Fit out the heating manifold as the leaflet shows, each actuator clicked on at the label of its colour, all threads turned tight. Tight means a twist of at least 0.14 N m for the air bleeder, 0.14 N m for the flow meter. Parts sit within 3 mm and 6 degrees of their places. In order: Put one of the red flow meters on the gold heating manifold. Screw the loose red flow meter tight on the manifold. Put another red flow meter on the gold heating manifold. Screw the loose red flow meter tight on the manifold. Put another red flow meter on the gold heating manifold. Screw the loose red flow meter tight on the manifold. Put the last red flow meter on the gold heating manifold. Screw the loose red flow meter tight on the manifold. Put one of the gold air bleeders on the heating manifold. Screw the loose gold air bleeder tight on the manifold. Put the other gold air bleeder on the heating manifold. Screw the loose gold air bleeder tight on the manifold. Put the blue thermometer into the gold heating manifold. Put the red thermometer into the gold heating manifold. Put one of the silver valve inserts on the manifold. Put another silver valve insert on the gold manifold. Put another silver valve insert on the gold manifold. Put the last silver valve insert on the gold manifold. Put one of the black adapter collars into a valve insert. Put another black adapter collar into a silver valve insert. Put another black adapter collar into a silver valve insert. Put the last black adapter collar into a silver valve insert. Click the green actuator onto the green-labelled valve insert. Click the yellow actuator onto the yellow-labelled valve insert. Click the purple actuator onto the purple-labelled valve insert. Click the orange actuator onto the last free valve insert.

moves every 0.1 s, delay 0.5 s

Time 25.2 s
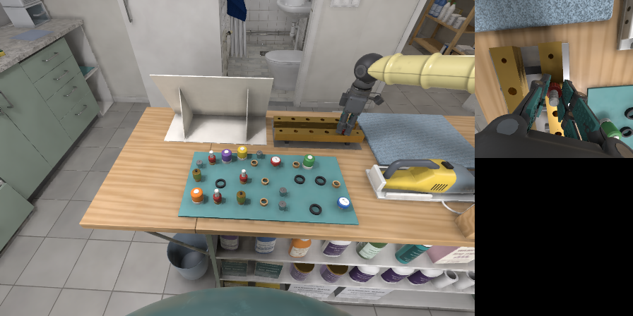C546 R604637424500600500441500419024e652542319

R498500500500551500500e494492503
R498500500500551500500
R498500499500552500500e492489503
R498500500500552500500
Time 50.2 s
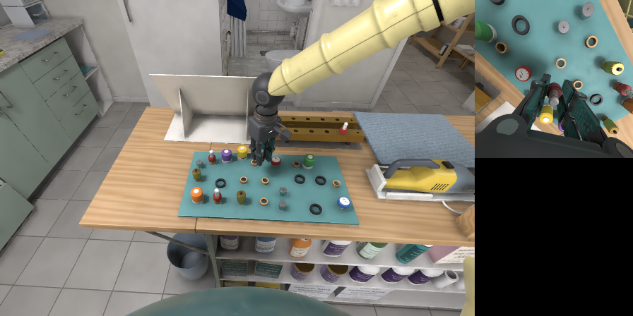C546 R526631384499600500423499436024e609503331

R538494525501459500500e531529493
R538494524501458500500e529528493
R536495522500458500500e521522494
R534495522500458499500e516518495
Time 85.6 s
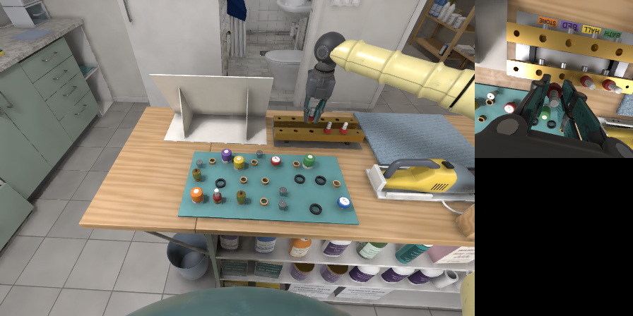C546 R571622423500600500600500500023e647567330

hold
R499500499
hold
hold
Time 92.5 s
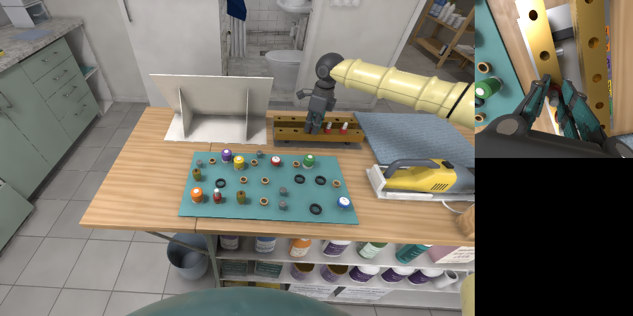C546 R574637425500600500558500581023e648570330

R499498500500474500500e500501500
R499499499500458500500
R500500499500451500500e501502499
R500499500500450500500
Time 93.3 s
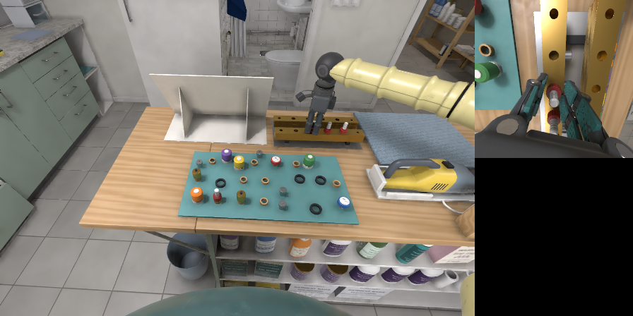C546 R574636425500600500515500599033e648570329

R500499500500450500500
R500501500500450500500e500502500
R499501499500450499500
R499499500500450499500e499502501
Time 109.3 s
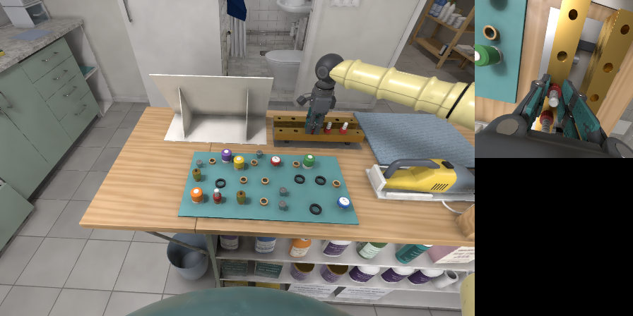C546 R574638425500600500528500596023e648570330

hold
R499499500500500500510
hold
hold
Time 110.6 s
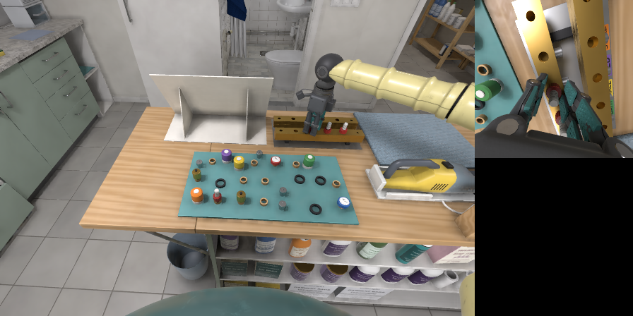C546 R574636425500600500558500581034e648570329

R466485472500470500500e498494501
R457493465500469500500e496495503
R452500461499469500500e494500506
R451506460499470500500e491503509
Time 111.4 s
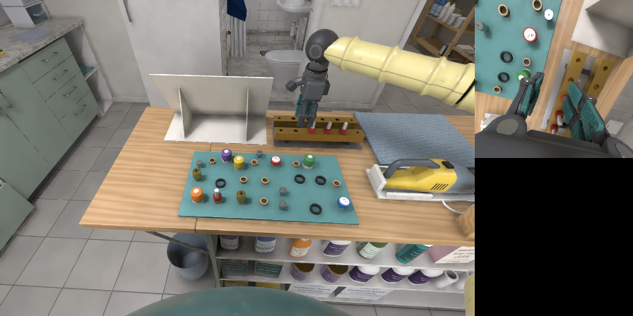C546 R554617408500600501495499600047e647563330

R450511459499470500500e475504520
R450512459499469500500e473504521
R453511462499469501500e472505520
R457510465500470501500e471504519
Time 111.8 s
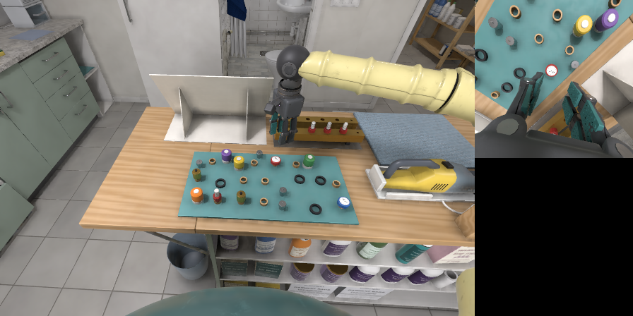C546 R533622391500600501450499587047e641564336

R461509468500470500500e470505519
R465508470499470500500e471505517
R469508474499476501500e473506514
R474507478500484501500e478505511
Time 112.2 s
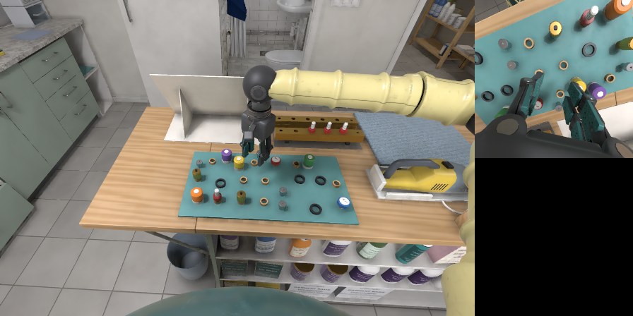C546 R511626373500600500416500554047e629565345

R478506482500491501500e479503510
R482505485e482502508
R486504489e486502506
R491505492
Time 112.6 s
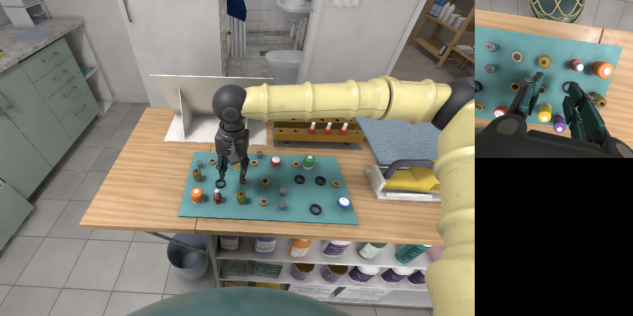C546 R496630360500600500401500514047e616567353

R496502497
hold
hold
R500506500
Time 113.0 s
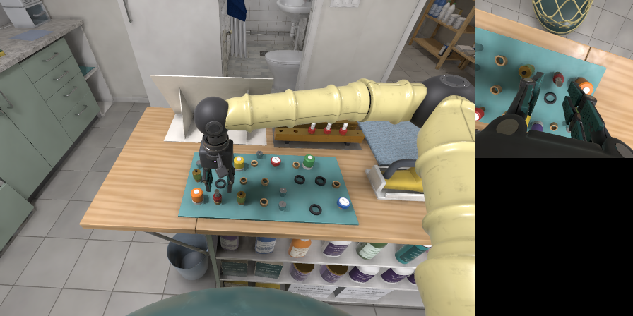C546 R488633353500600500400500506047e609569356

R499513501
R499517501e497511501
R499518500e497511501
R500517499e499509502
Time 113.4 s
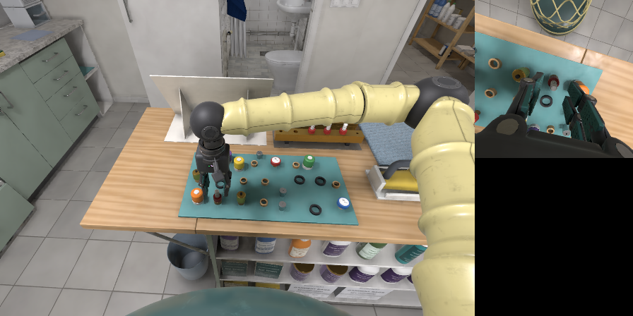C546 R487634353499600500400499507047e607570357

R500513499500500500500e500509500
R500510500
R500506501500500500460
R500504500500500500460
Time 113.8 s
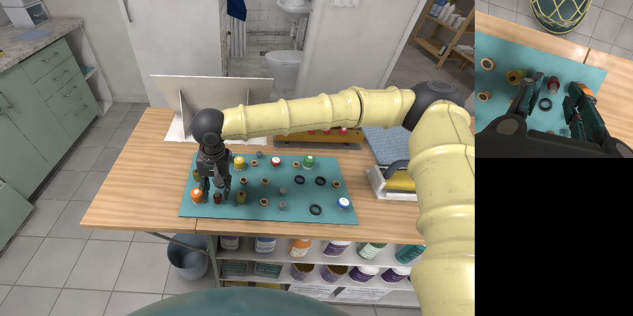C546 R486641353500600500400500507047e607573357

R500501499500500500460
R500500500500500500476
hold
R499500500
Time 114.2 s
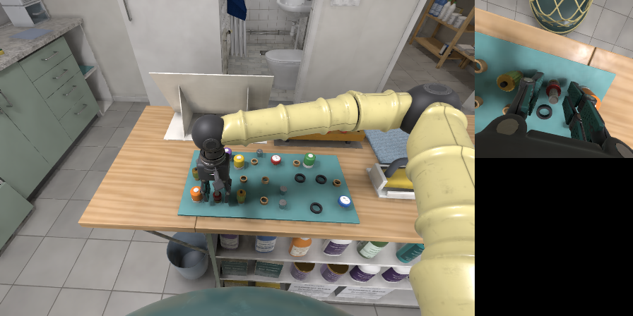C546 R486644353500600500400500507042e607574357

hold
hold
R500489500
R500478500500498500500
R504472503500489500500e505486497
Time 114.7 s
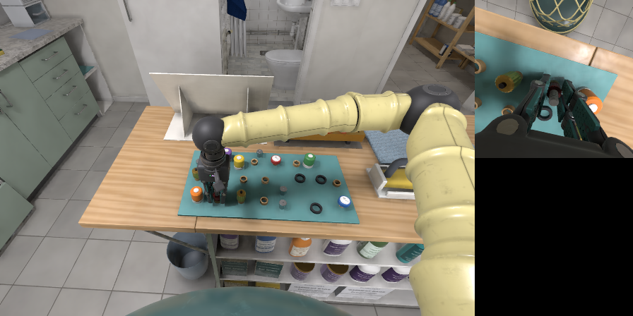C546 R487644353500600500400500507024e607574357

R509472508500478500500e510490495
R517476517500468500500e517491492
R524481523500462500500e522493489
R528486526500460500500e525497487
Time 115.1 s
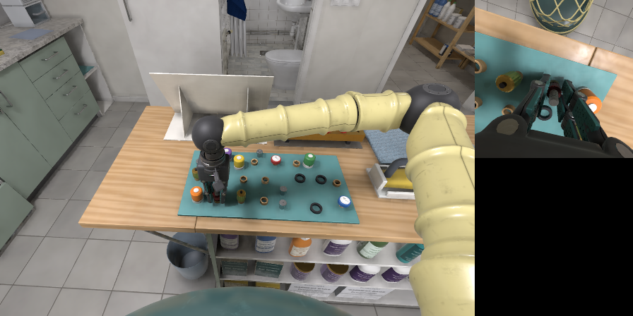C546 R487641353500600500400500506024e607571357

R530489529500460500500e526499486
R532491530500460500500e526499485
R533493531501460499500e524501486
R533495531501460499500e521502487
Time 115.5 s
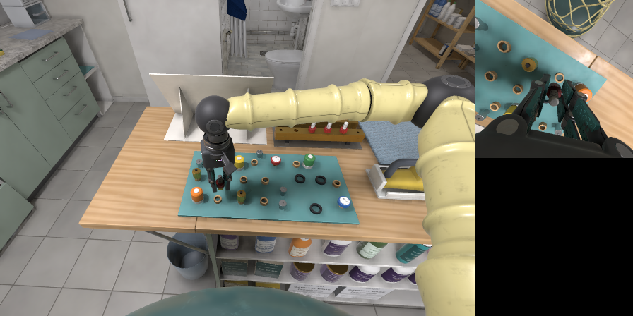C546 R492631358500600500405500468024e615568353

R533497531500460500500e520503487
R533497531500460500500e519501487
R533496531501461500500e517502488
R533497531501461500500e515503489
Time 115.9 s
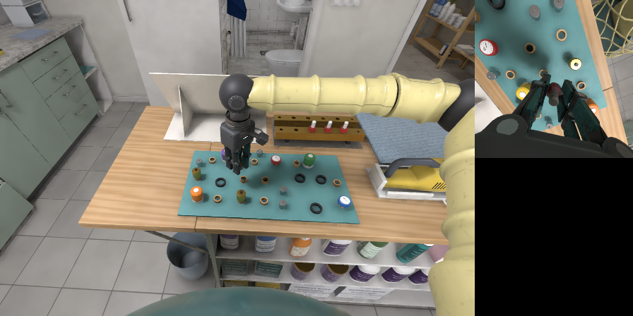C546 R506625371499600499441499420024e626567347

R533497531501461500500e513502490
R533497531501460500500e511500491
R532497530501460499500e510501492
R530496528501459499500e509502493
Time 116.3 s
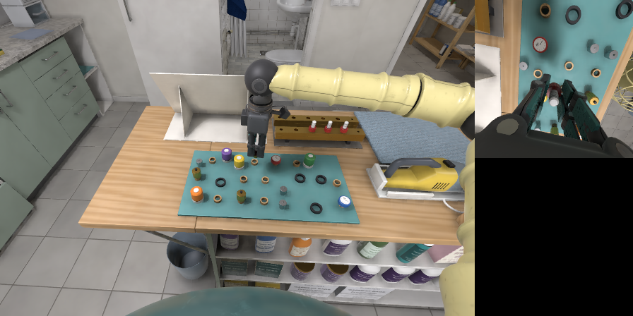C546 R521624385500600499498499400024e635568341

R528497527500459500500e506501495
R526498526500458500500e506501495
R524498524501458500500e504503497
R521497523501457500500e500501500
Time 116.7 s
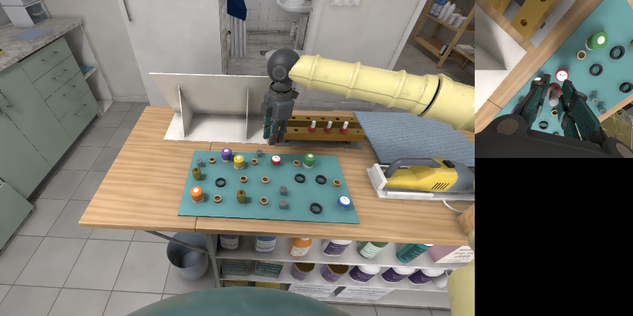C546 R536622399500600499555500416024e640569337

R517499522500456500500e500501500
R514499521500458500500e498503502
R512499520501464499500e496499503
R510500517501472499500e497499502
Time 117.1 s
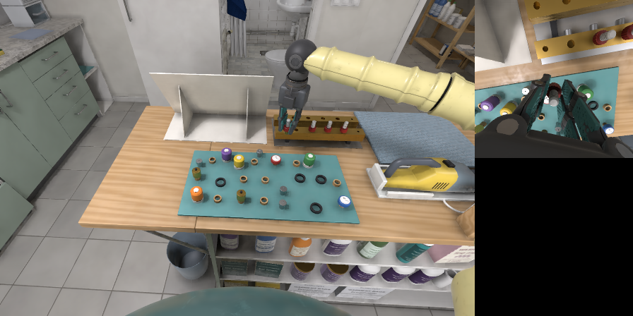C546 R548621411500600500594500465024e642570335

R507499513501485500500e498501502
R505500509
hold
hold
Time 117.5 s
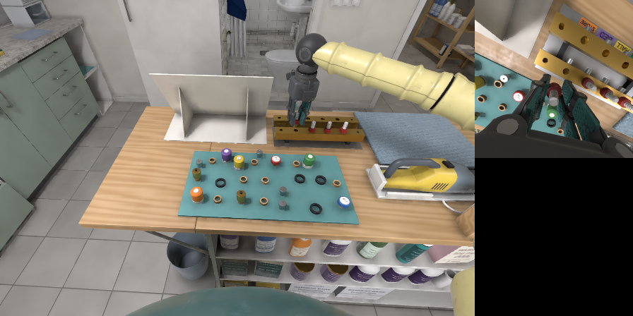C546 R556622420500600499596501528024e641571336

hold
R500507500
R500516500
R499521500
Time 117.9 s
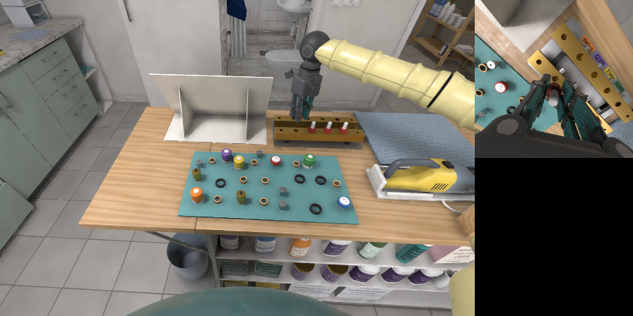C546 R559622426500600500589500546024e641571336

R499519500e500509500
R499513499e500508500
R500507499e500506501
R500503500
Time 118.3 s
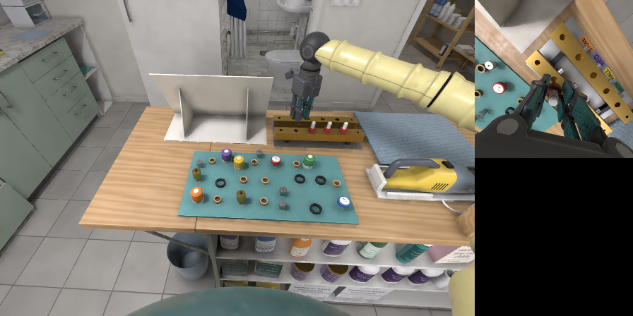C546 R559624426500600500589500546024e641572336

R499504500
R499506499
R500504500
hold
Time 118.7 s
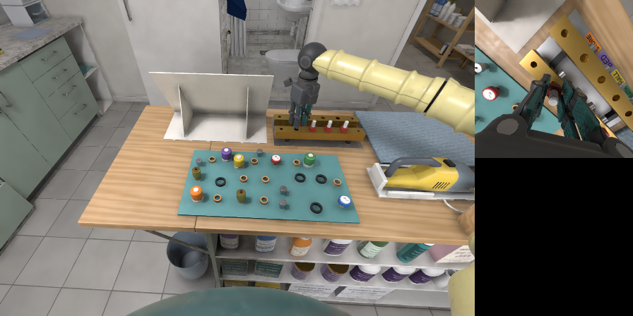C546 R559630426500600500589500546024e641573336

hold
hold
R499502499
R499505499
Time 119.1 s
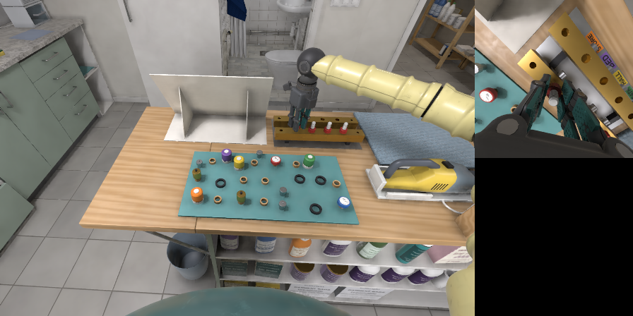C546 R559634426500600500589500546024e641576336

R500505500
R499502500500503500500
R499501500500521499500e499502501
R499501500500540500500
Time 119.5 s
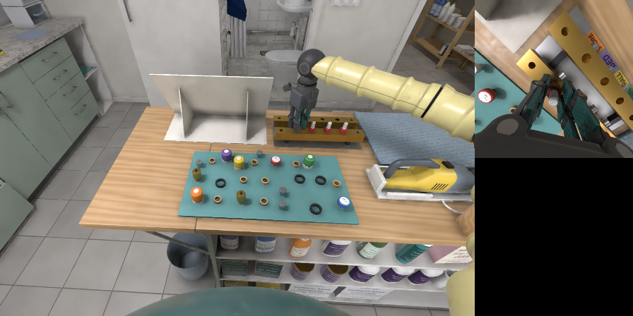C546 R559635426500600500589500546024e641576336

R499501500500548500500e500502501
R499501500500550500500
R499501500500550500500e501501500
R499501500500551499500
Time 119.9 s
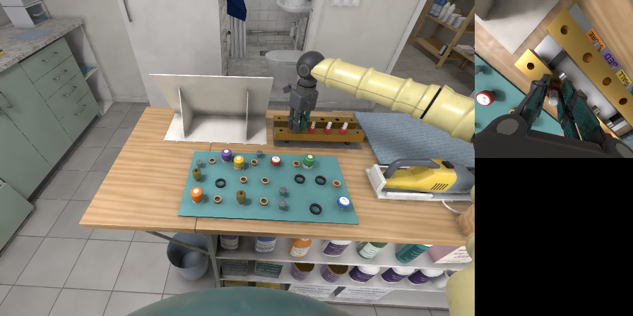C546 R559635426500600500594500533024e641577337

R499501500500550500500e500502501
R499501500500550500500
R500501500500550500500e500502501
R499501500500550500500
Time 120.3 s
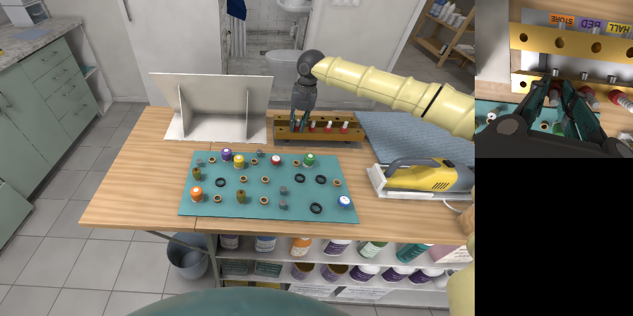C546 R559635426500600500592500460024e641576337

R499501500500550500500e500502501
R499501500500550499500
R499501500500551500500e500501501
R499501500500550500500
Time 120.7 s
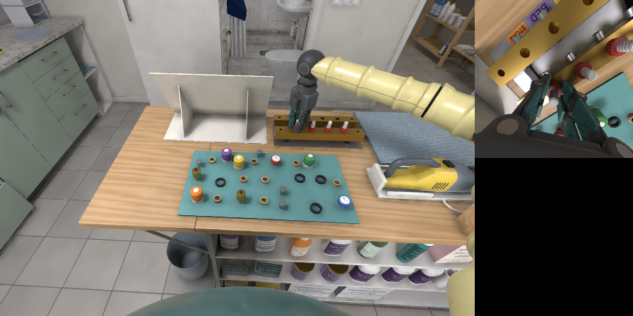C546 R559635426500600500538500408024e641576336

R499501500500550500500e501502500
R499501500500550500500
R499501500500550500500e501502500
R499501500500550500500
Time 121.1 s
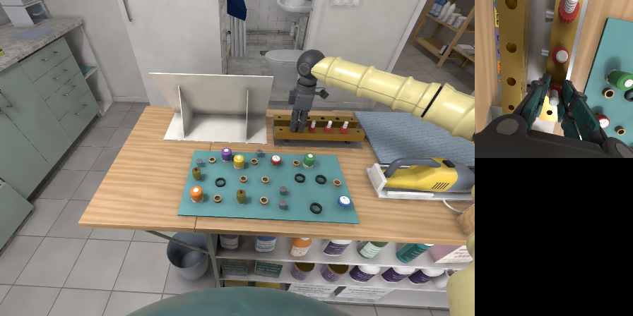C546 R559635426500600500463500407024e641576336

R499501500500550500500e501502500
R499501500500550500500
R499501500500551500500e500502501
R499501500500550500500
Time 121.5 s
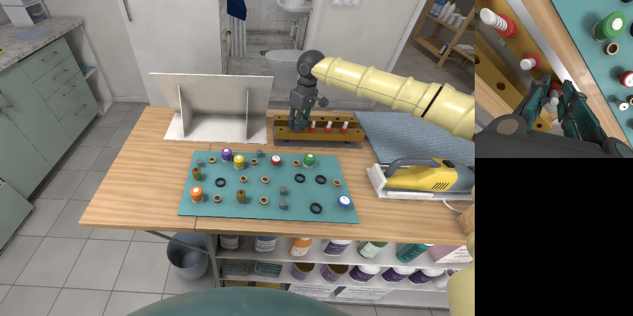C546 R559635426500600500409500458024e641576336

R499501500500550500500e500502501
R499501500500550500500
R499501500500550500500e500499500
R499501500500550500500e500500500
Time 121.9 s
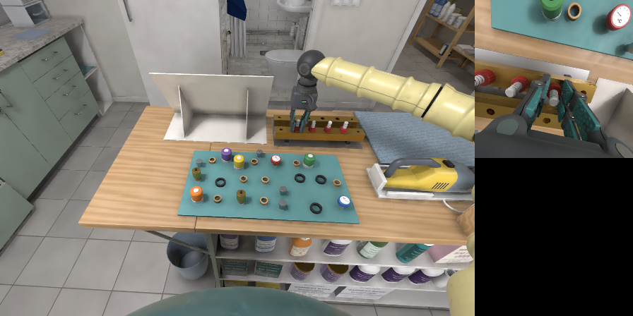C546 R559635426500600500406500533024e641576336

R499501500500550500500e501503500
R499501500500550500500
R499501500500550500500e500499500
R499501500500545500500e500501500
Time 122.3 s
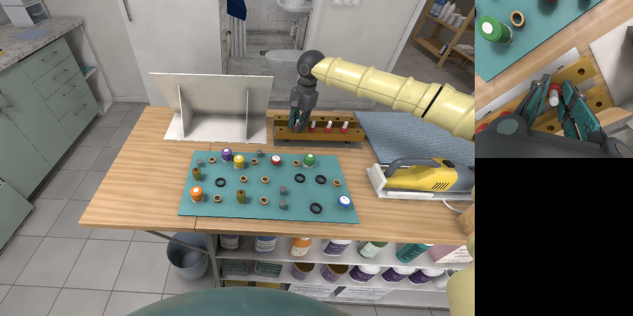C546 R559635426500600500455500589024e641575336

R499501500500526500500
R499501500500509500500
hold
hold
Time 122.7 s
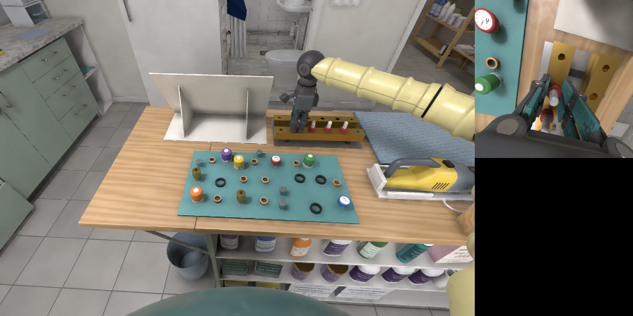C546 R559635426500600500530500595024e641576337

R499500500500500500500
hold
hold
hold
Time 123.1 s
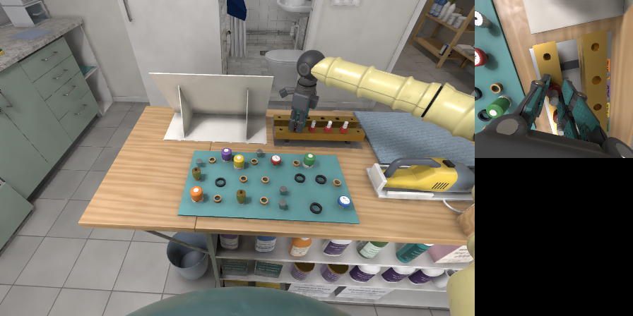C546 R559635426500600500552500585024e641575336

R499499500500500500500
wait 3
R499500500500497500510
R499501500500491500500
R499501500500475500500e500501500
R500500500500459500500
R500500499500452500500
R500499499500451500500
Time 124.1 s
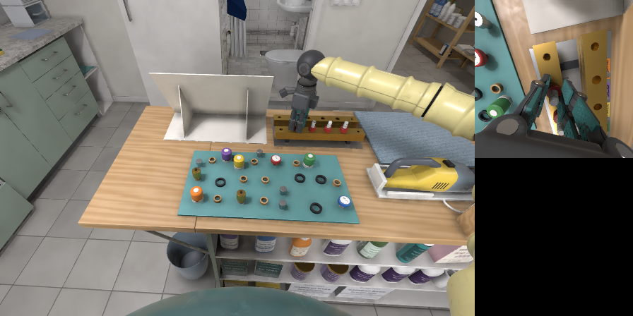C546 R559635426500600500551500586024e641575336

R499499499500450500500e501507500
R499500500500449500500
R500501500500450500500e500503500
R500500500500451500500e500502500
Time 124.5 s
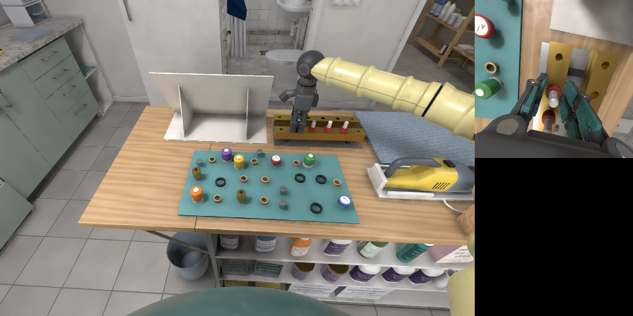C546 R559635426500600500499500600034e641574336

R500499499500450500500e501503500
R500499500500450500500
R499500500500450500500e499500501
R499500500500450500500
